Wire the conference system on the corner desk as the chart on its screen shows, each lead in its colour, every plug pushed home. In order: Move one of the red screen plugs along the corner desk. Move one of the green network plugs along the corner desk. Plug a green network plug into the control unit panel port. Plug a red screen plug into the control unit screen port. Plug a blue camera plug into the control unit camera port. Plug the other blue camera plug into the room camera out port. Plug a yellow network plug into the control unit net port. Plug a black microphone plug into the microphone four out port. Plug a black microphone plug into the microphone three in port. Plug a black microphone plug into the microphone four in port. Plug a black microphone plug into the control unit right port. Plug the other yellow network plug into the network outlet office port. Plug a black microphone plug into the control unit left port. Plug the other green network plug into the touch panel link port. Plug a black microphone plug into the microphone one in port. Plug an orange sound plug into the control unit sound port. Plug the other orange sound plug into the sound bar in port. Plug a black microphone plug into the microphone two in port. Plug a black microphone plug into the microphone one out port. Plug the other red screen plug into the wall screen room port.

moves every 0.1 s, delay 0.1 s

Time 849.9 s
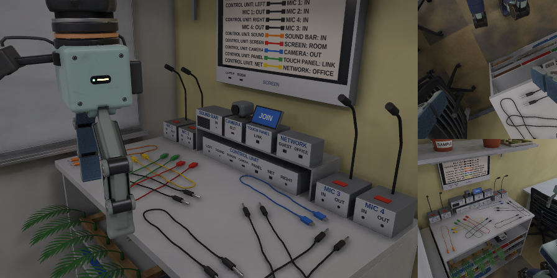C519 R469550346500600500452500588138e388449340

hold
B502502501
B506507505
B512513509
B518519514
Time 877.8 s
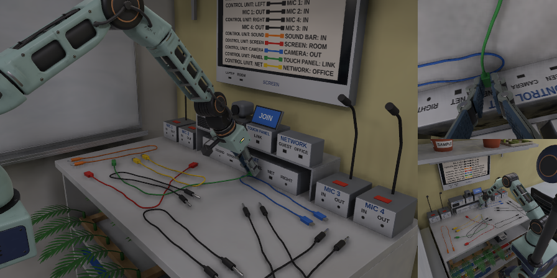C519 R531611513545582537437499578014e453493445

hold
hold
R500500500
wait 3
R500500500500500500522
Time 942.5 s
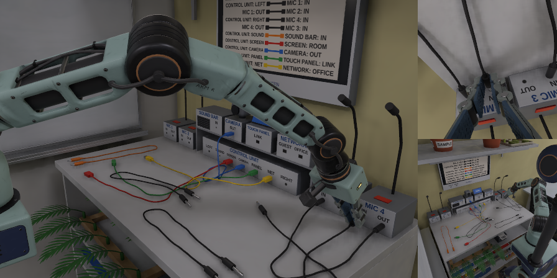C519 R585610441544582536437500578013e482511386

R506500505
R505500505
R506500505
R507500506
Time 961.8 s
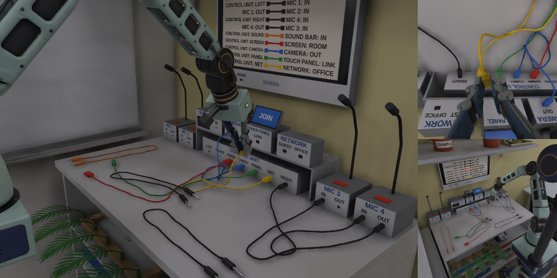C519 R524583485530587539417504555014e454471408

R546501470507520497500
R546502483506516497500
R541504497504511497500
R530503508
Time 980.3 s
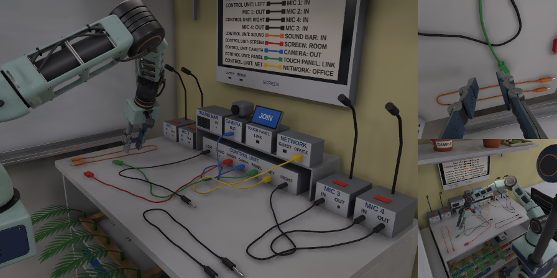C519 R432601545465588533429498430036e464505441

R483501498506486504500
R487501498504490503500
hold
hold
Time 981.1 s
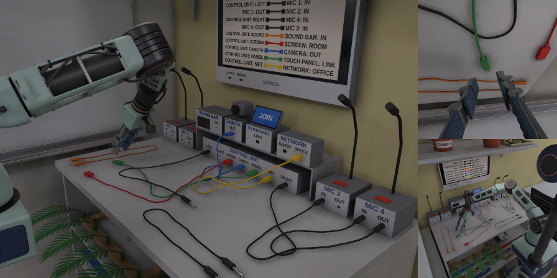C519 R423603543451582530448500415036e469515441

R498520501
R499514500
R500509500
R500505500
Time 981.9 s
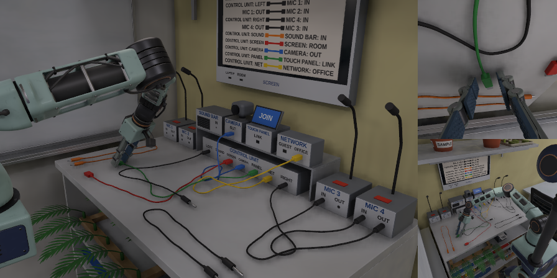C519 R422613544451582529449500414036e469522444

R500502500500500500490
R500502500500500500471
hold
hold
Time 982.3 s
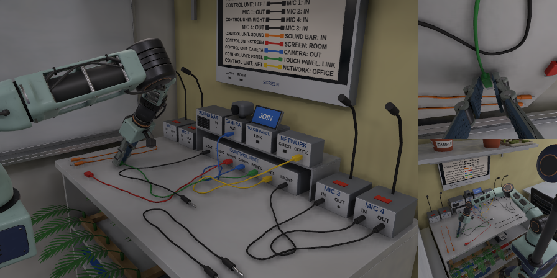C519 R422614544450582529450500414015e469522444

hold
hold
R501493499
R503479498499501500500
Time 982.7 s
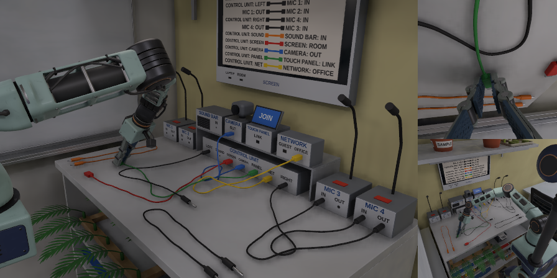C519 R422614544450582529450500414014e469522444

R511466495498504499500
R523460490496508498500e503471481
R534463483494513498500e502467477
R540471478492518497500e498462476
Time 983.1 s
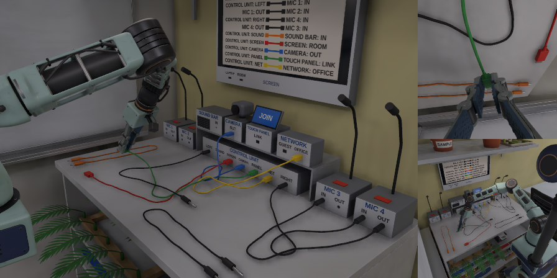C519 R429599541455584530441498419014e469513439

R538480476492521496500e493460478
R535487476492524495500e488459480
R532491476492525495500
R530494477493525495500
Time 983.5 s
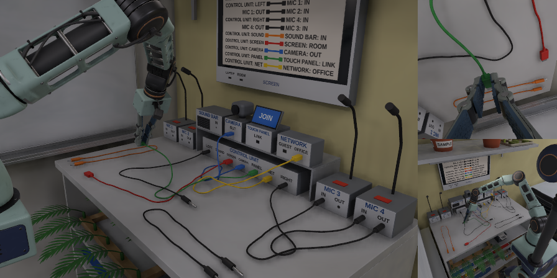C519 R446591530471590533418494444014e467495428

R529494477495525495500
R529494476497525495500
R528494477498525496500
R529495477499526496500
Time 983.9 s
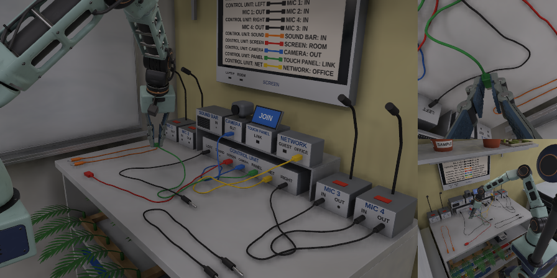C519 R459589520491593534402498479014e458480422

R529495477500526496500
R528495477501526495500
R528495476503526495500
R528495477504525496500
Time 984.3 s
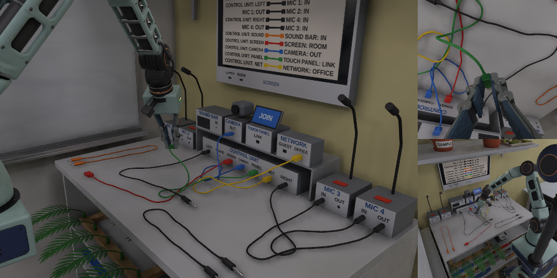C519 R471587510510593535402503519014e446468419

R531495477505525496500
R534496479506525496500
R540496483508524496500
R547497489508522496500
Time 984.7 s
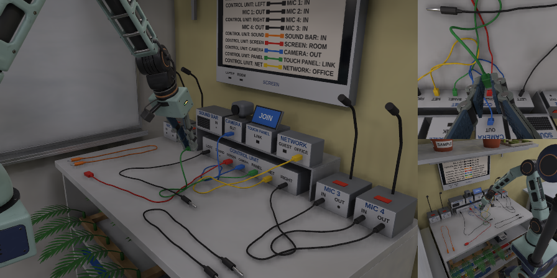C519 R486585500529589536416505555014e435462420

R554499497507518496500
R557500505506514497500
R554501511505510498500
R551502517503507498500
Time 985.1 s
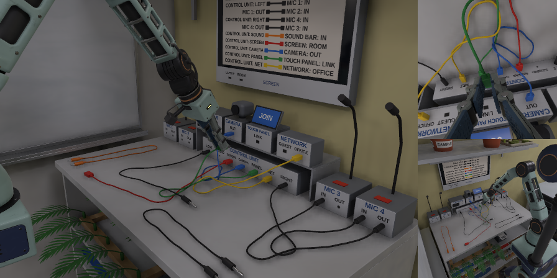C519 R509585501541584536433501574014e436465426

R541504519502504498500
R527504517501501499500
R516502512
hold
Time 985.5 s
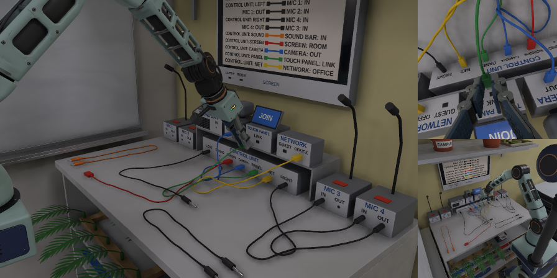C519 R525586508544582536437500578014e446474431

R501500502
hold
hold
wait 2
R501499500501500499500
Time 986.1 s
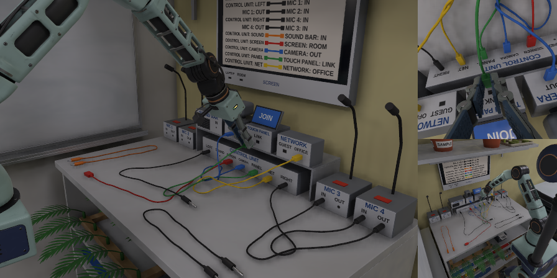C519 R526586509544582536437500577014e448476432

R502499501502500498500
R503499502502500498500
R504499503
R505500503
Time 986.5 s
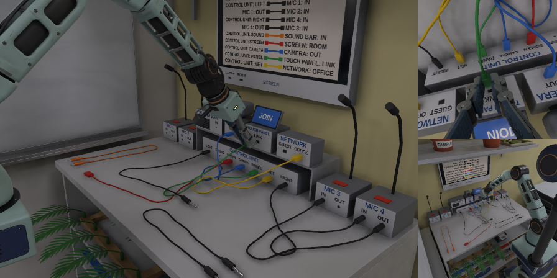C519 R527586510546580538437500577014e447476432

R505500504
R504500503
R504500503
R504500504
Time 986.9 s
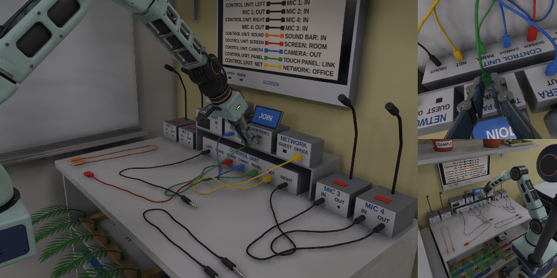C519 R529586511546580538437500577014e448477433

R505500504
R505500505
R505500505
R506500505
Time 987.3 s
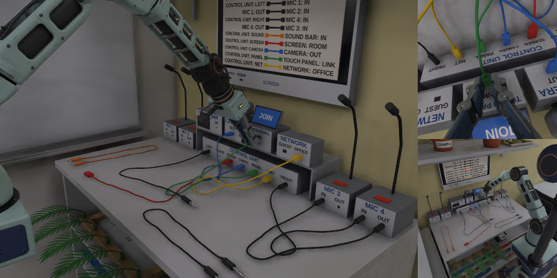C519 R530586512546581538437500578014e450478433

R508501506
R509501507
R508501507
R501501501
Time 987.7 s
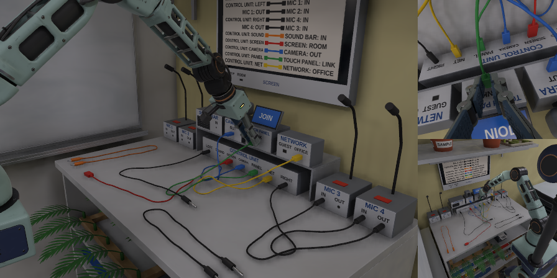C519 R531586513545581537437500577014e451480433

R501501501501500499500
hold
hold
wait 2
R500501500
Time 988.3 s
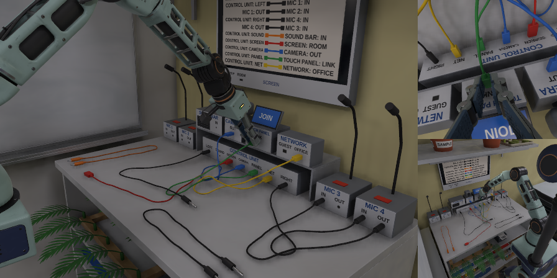C519 R531586513546581538437500578014e450479434

hold
hold
hold
R500500500500500500522
hold
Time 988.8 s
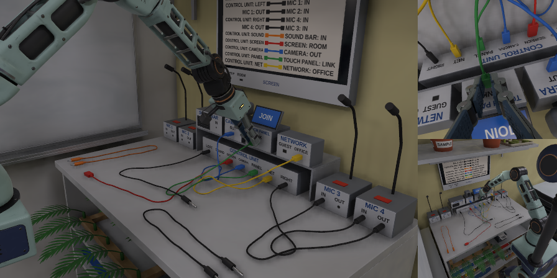C519 R531586513546580538437499578014e450479434

hold
hold
hold
hold
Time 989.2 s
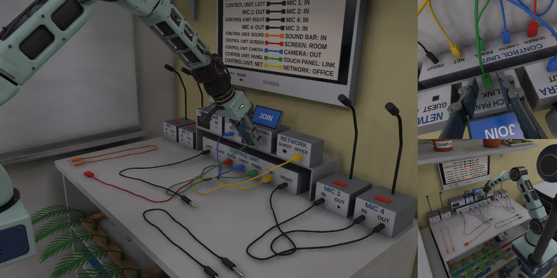C519 R531586513546580538437499578036e450479434

R498497499
R492486494
R485476488
R477471481
R473475478
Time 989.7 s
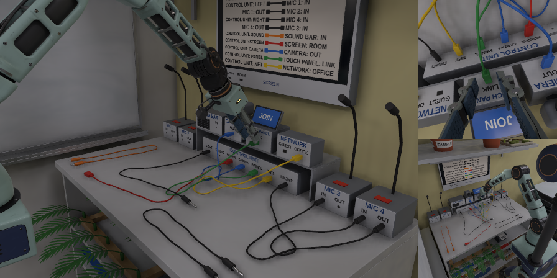C519 R527580510546580538437499578036e446474430

R476484481
R483493486
R492499493
hold
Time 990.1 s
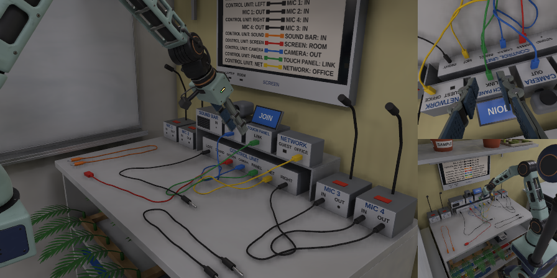C519 R517572502546580538437500577036e437464423

hold
hold
hold
B500504500
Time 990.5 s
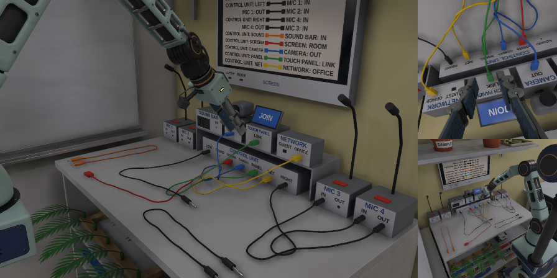C519 R517572501546580538437500578036e437464423

B500510500
B500516500
B501521500
B501526500
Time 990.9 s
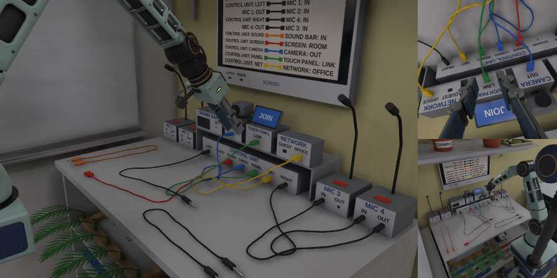C519 R514572504546580538437499577036e434464426

B500530500
B500532500
B500534500
B501535500
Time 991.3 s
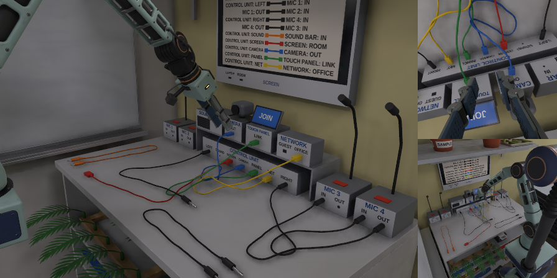C519 R507572514546580538437500577036e426464436

B501535500
B501533500
B500530500
B500527500
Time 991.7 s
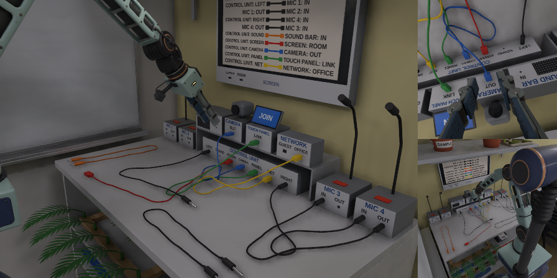C519 R497572526546580538437500578036e417464448

B500523500
B500519500
B500513500
B500507500
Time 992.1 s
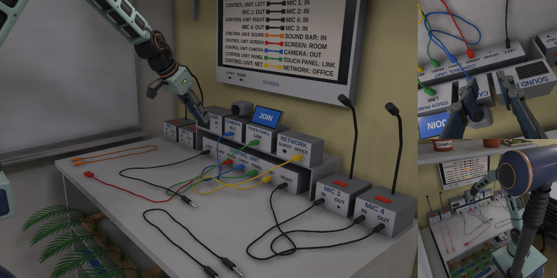C519 R491572535546580538437500578036e410464456

hold
hold
hold
hold
